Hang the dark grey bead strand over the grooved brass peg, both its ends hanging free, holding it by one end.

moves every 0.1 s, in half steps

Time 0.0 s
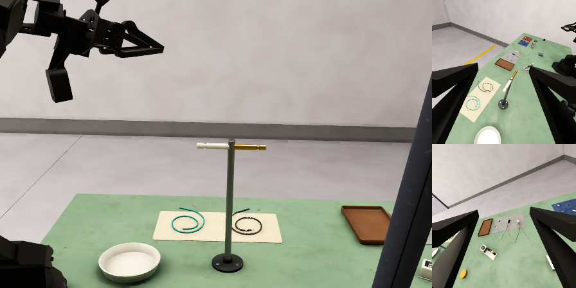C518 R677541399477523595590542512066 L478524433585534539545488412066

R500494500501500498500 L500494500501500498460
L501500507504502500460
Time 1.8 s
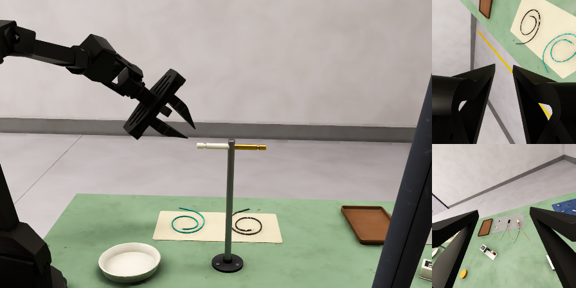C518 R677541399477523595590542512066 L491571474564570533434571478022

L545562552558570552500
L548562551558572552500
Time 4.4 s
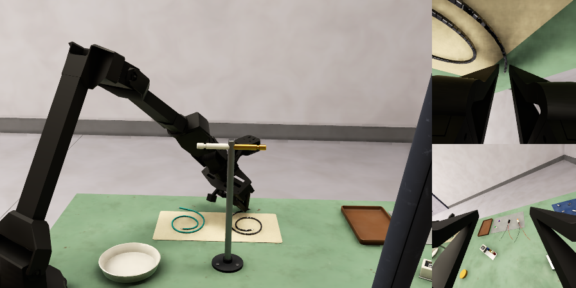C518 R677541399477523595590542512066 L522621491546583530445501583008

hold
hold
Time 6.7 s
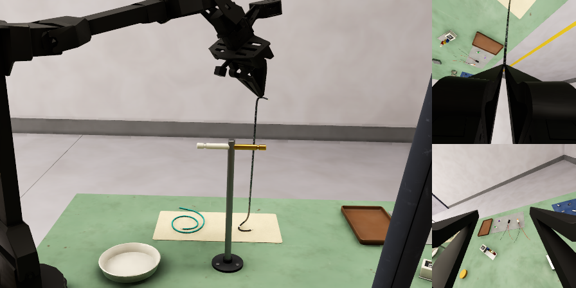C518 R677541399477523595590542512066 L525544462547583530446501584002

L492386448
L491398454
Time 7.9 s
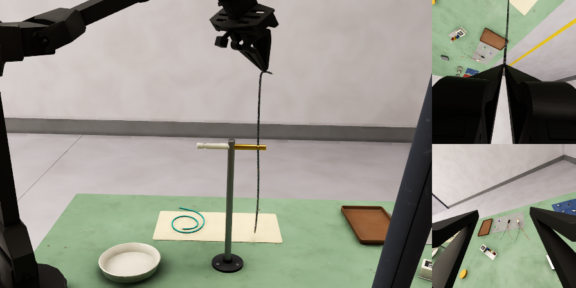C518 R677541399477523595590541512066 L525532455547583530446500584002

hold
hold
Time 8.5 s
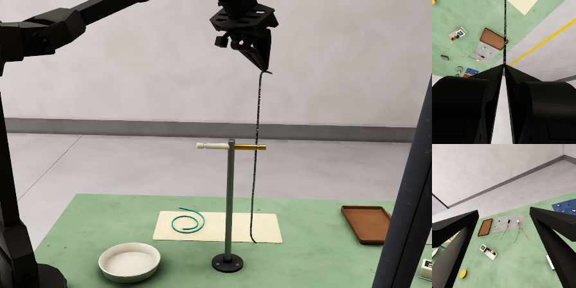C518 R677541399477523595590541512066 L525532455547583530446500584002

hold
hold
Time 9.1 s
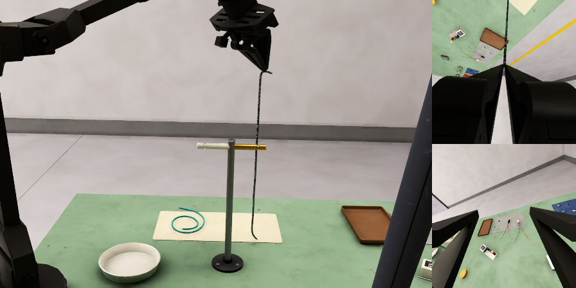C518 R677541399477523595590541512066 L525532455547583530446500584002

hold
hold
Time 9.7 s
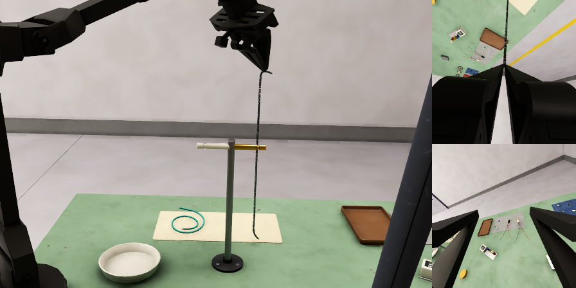C518 R677541399477523595590541512066 L525532455547583530446500584002

hold
hold
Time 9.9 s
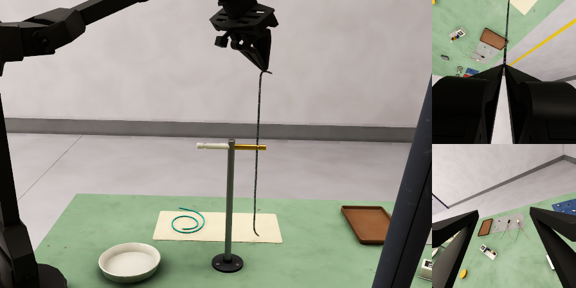C518 R677541399477523595590541512066 L525532455547583530446500584002

hold
hold
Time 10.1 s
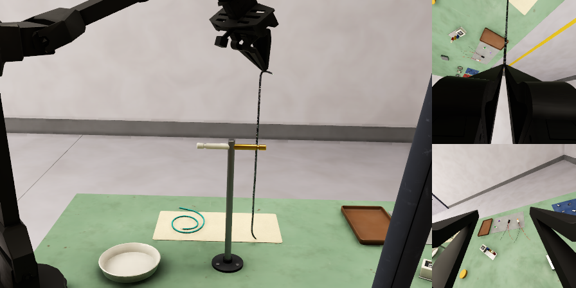C518 R677541399477523595590541512066 L525532455547583530446500584002

hold
hold
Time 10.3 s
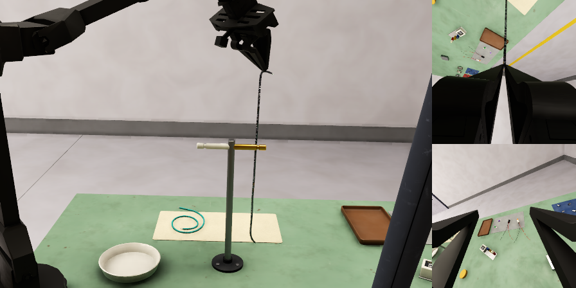C518 R677541399477523595590541512066 L525532455547583530446500584002

hold
hold
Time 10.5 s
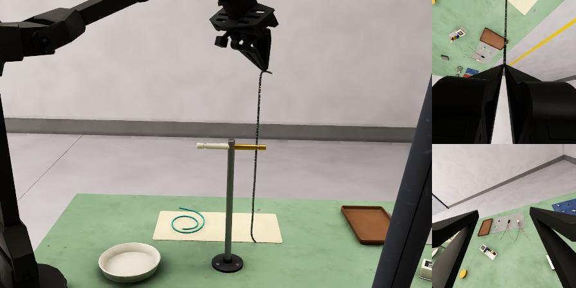C518 R677541399477523595590541512066 L525532455547583530446500584002

hold
hold
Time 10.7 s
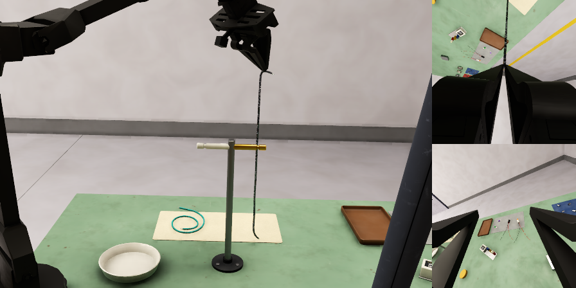C518 R677541399477523595590541512066 L525532455547583530446500584002

hold
hold
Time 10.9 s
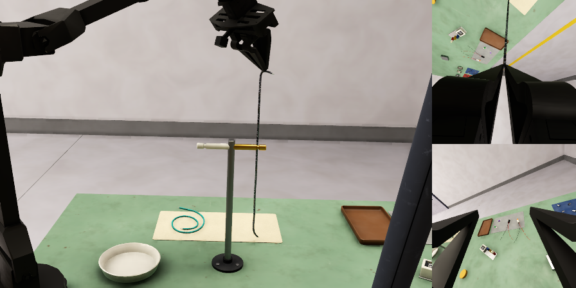C518 R677541399477523595590541512066 L525532455547583530446500584002

hold
hold
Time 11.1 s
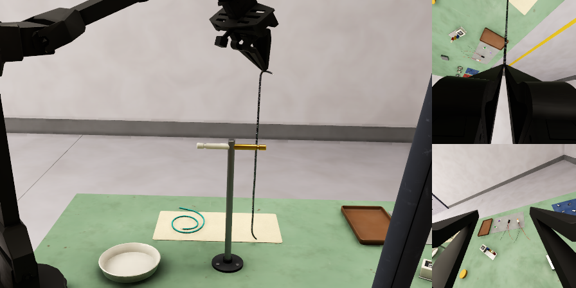C518 R677541399477523595590541512066 L525532455547583530446500584002

hold
hold
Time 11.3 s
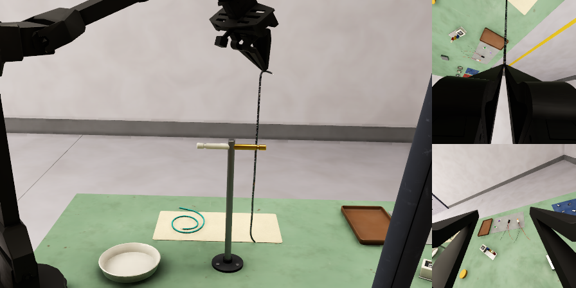C518 R677541399477523595590541512066 L525532455547583530446500584002

hold
hold
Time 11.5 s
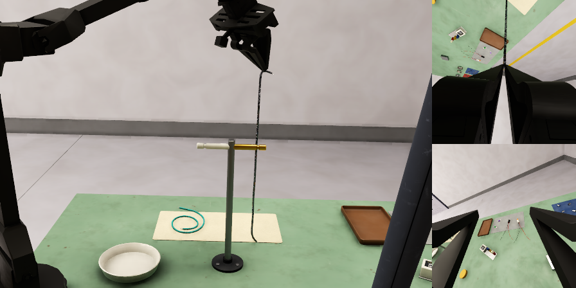C518 R677541399477523595590541512066 L525532455547583530446500584002

hold
hold
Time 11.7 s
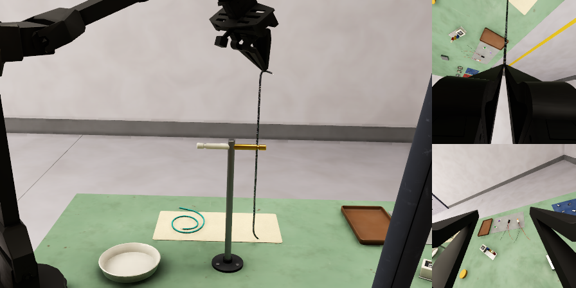C518 R677541399477523595590541512066 L525532455547583530446500584002

hold
hold
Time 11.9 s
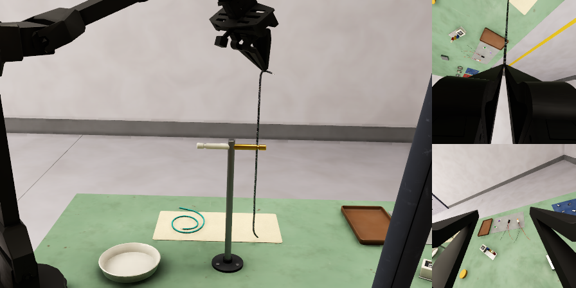C518 R677541399477523595590541512066 L525532455547583530446500584002

L489468474506502494500
L486472454
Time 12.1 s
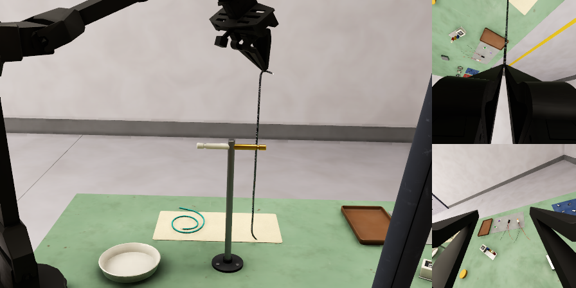C518 R677541399477523595590541512066 L525532454547583530446500584002

L484472428503504495500
L481472413503506495500
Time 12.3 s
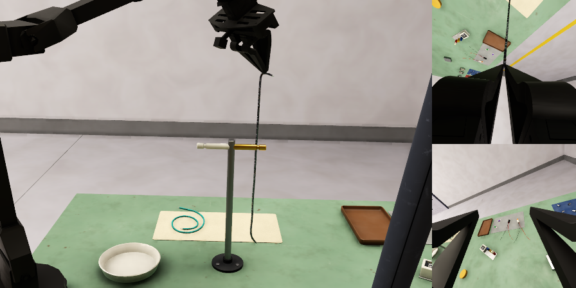C518 R677541399477523595590541512066 L524532449547583530447500585002

L480474403
L478478397505508496500
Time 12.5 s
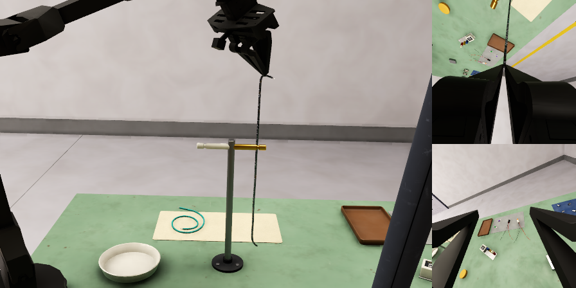C518 R677541399477523595590541512066 L523532442547583529448500585002

L482486395505508496500
L487494393502508496500
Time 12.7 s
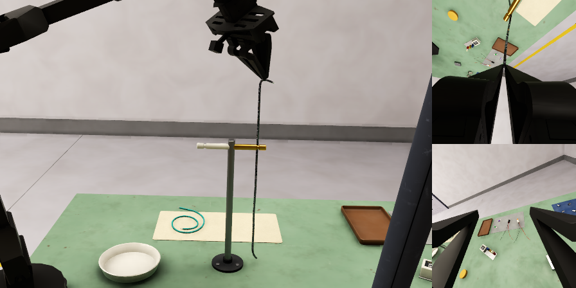C518 R677541399477523595590541512066 L523533435547583528450500586002

L493508391502508496500
L497524392502508496500
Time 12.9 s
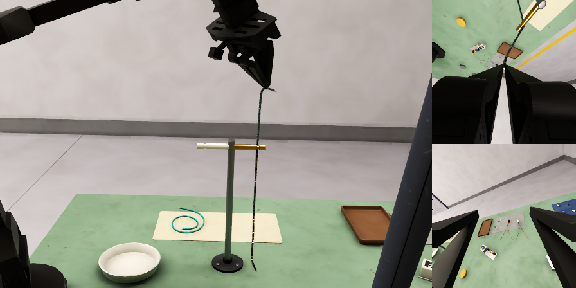C518 R677541399477523595590541512066 L523534429547584527451500587002

L499546397502510496500
L499568406502510496500
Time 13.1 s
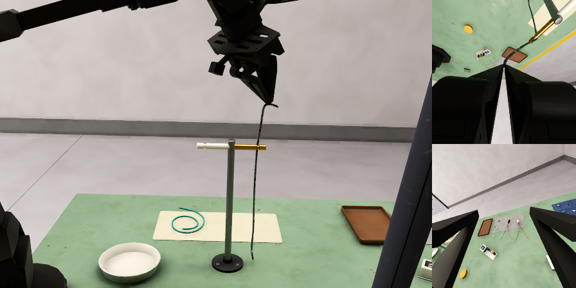C518 R677541399477523595590541512066 L523540419547584525453500588002

L495590420
L494608435
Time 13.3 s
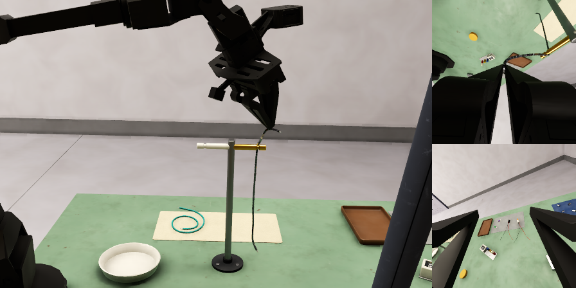C518 R677541399477523595590541512066 L523549413547585525454500589002

L496622452
L499632468504500493500
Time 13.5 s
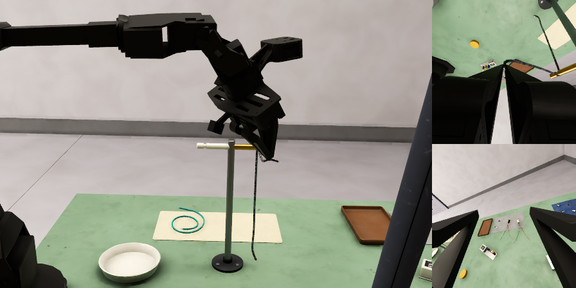C518 R677541399477523595590541512066 L523557410547585525454499589002

L503638486505494491500
L504642505505488491500
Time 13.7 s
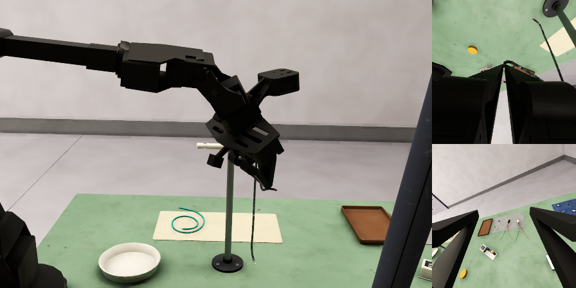C518 R677541399477523595590541512066 L524568408548584526453499588002

L505640528505484491500
L503632545503484495500
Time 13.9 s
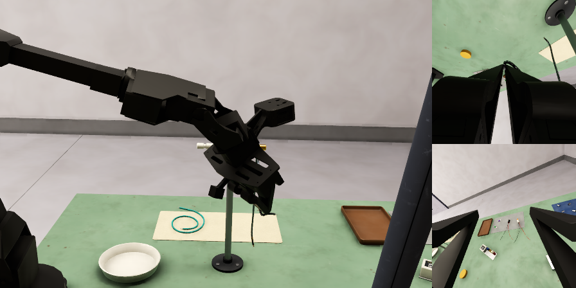C518 R677541399477523595590541512066 L524580410548582529449500586002

L499606556503486495500
L495582559503488495500
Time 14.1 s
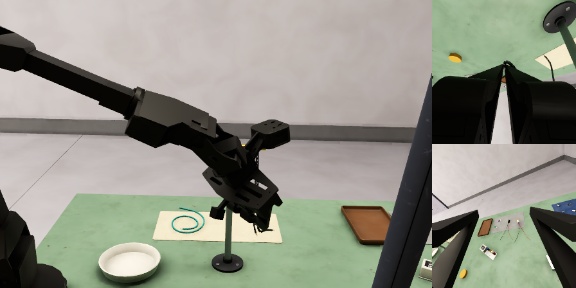C518 R677541399477523595590541512066 L524591415548581532444500583002

L497558553504490497500
L498540542
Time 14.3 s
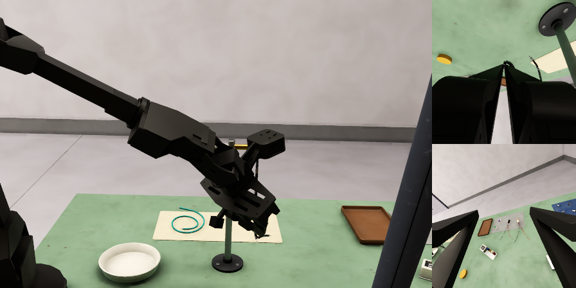C518 R677541399477523595590541512066 L524594418548581534442500582002

L501524528501496498500
L500510516501498498500
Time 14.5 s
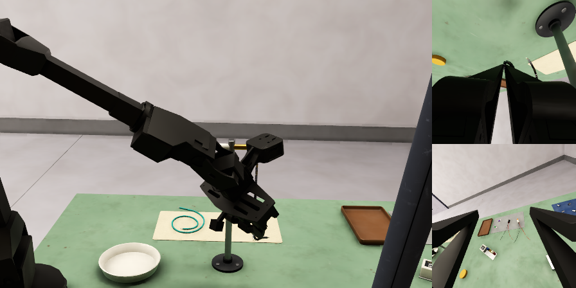C518 R677541399477523595590541512066 L524597421547581535441500581002

hold
hold
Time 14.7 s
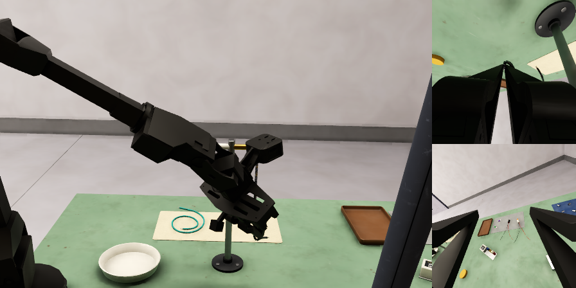C518 R677541399477523595590541512066 L524597421547581535441500581002

hold
hold
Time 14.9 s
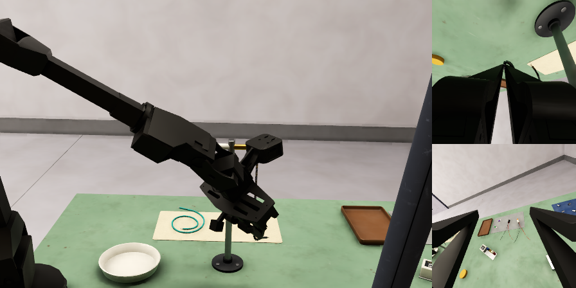C518 R677541399477523595590541512066 L523597421547581535441500581002

hold
hold
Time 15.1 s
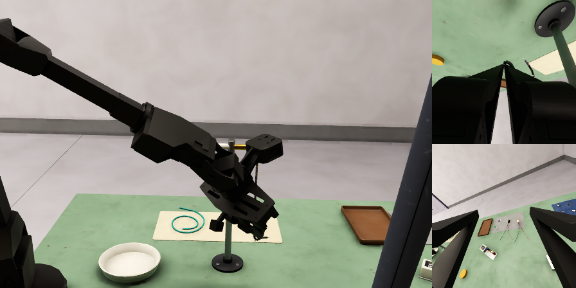C518 R677541399477523595590541512066 L523597421547581535441500581002

hold
hold
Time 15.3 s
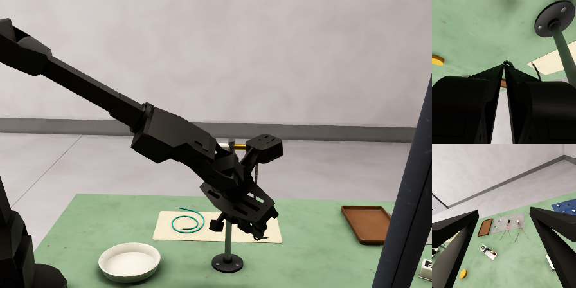C518 R677541399477523595590541512066 L523597421547581535441500581002

hold
hold
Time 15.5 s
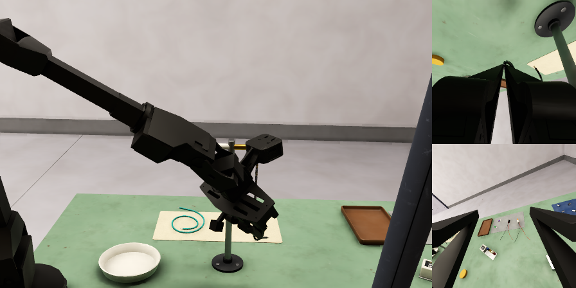C518 R677541399477523595590541512066 L523597421547581535441500581002

hold
hold
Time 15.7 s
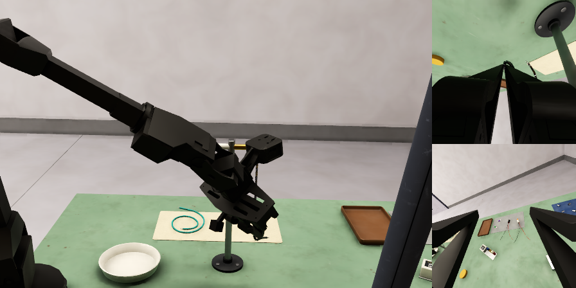C518 R677541399477523595590541512066 L523597421547581535441500581002

hold
hold
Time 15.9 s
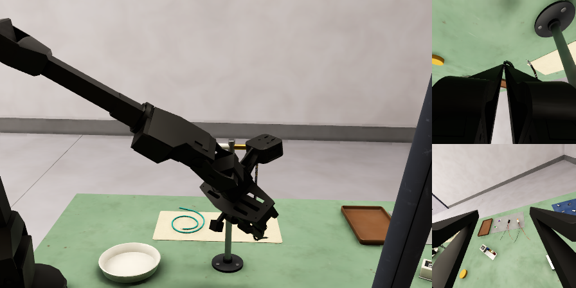C518 R677541399477523595590541512066 L523597421547581535441500581002

hold
hold
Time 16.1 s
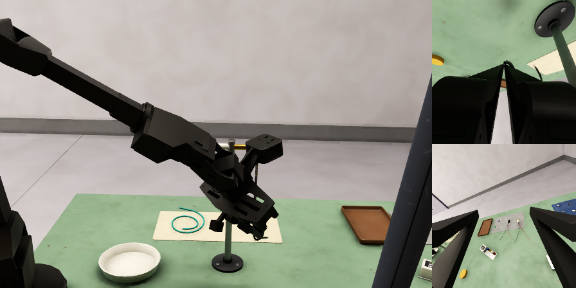C518 R677541399477523595590541512066 L523597421547581535441500581002

hold
hold
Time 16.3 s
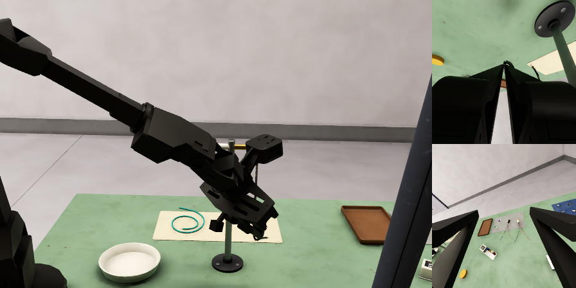C518 R677541399477523595590541512066 L523597421547581535441500581002

hold
hold
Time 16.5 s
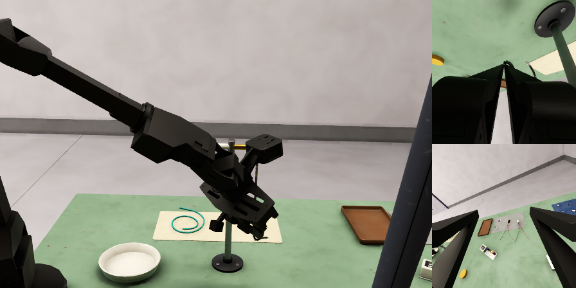C518 R677541399477523595590541512066 L523597421547581535441500581002

hold
hold
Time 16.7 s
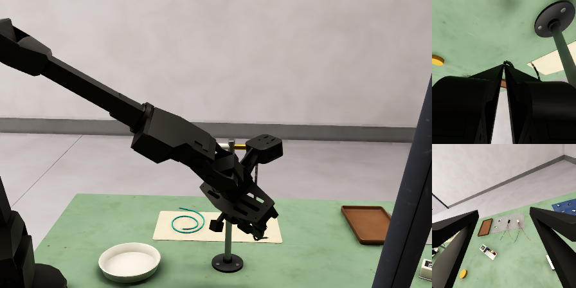C518 R677541399477523595590541512066 L523597421547581535441500581002

hold
hold
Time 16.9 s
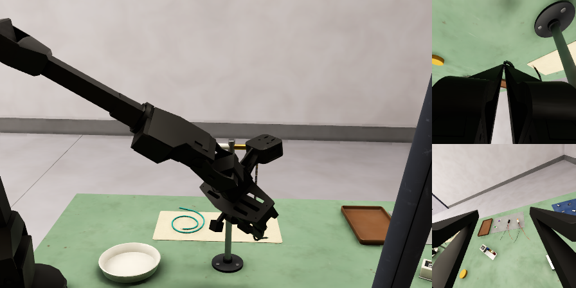C518 R677541399477523595590541512066 L523597421547581535441500581002

hold
hold
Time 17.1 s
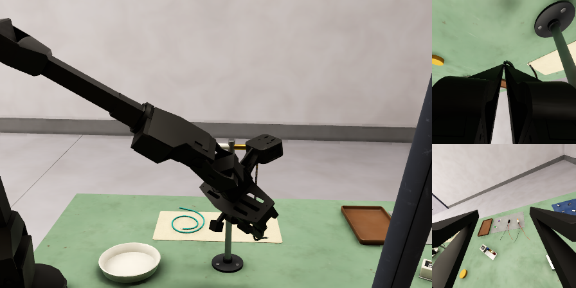C518 R677541399477523595590541512066 L523597421547581535441500581002

hold
hold
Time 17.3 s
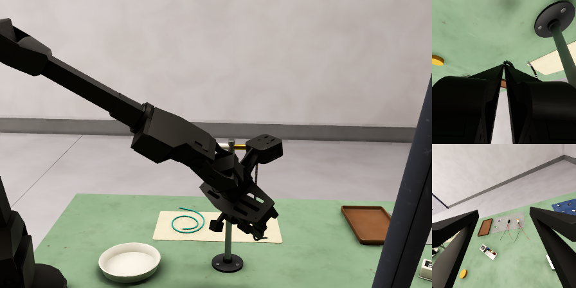C518 R677541399477523595590541512066 L523597421547581535441500581002

hold
hold
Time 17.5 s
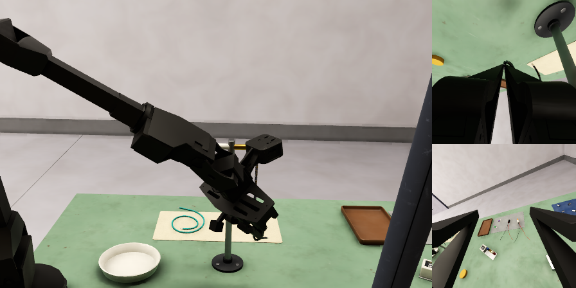C518 R677541399477523595590541512066 L523597421547581535441500581002

hold
hold
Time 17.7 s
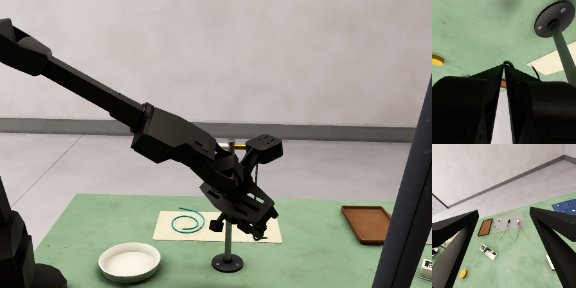C518 R677541399477523595590541512066 L523597421547581535441500581002

hold
hold
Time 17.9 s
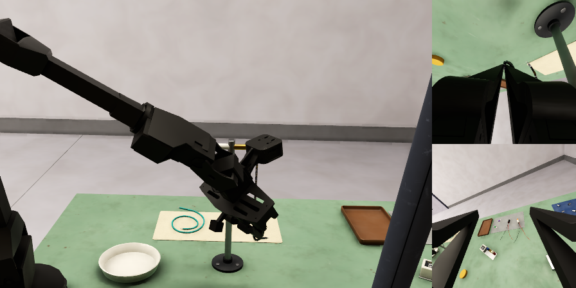C518 R677541399477523595590541512066 L523597421547581535441500581002

hold
hold
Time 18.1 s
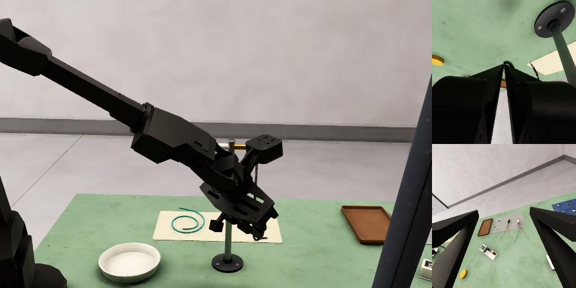C518 R677541399477523595590541512066 L523597421547581535441500581002

hold
hold
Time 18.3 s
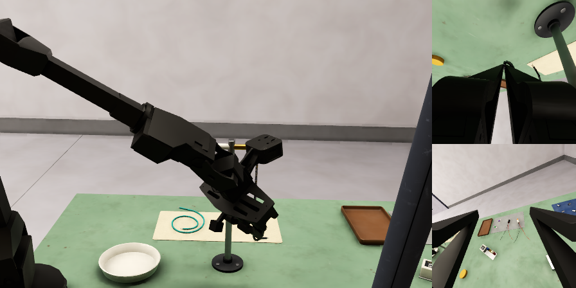C518 R677541399477523595590541512066 L523597421547581535441500581002

hold
hold
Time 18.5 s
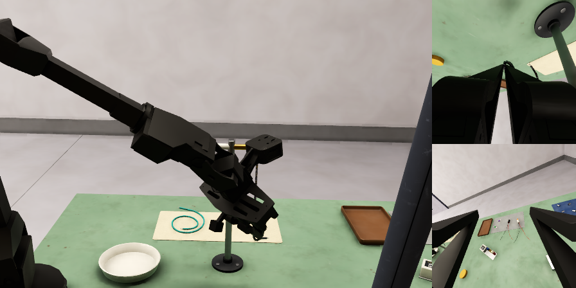C518 R677541399477523595590541512066 L523598421547581535441500581002

hold
hold
